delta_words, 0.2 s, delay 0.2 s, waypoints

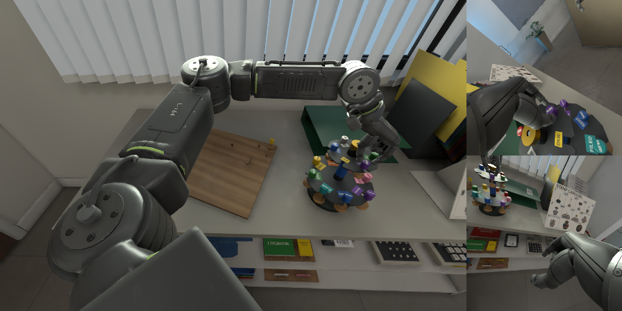R 476 351 -66, -22 96 15, 56 0 83, 26, tips 13 13 104, 13 66 106, 5 37 62, -8 34 56, -18 33 50. L 329 339 327, 2 100 -2, -95 2 30, 10, tips 13 -23 105, 13 -54 106, 6 -37 56, -8 -35 50, -18 -34 46. Base. Head 49 45. Camera 554, 0 70 71, 100 0 0

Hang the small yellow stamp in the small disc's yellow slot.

R left 1 tipaway 0 close 1t500500500m500500500r500500500l500500500 L left 32 up 33 away 18 cw 1 open 12t500507500i500490500m500500504r500500502l500501502 B500500500 E499500
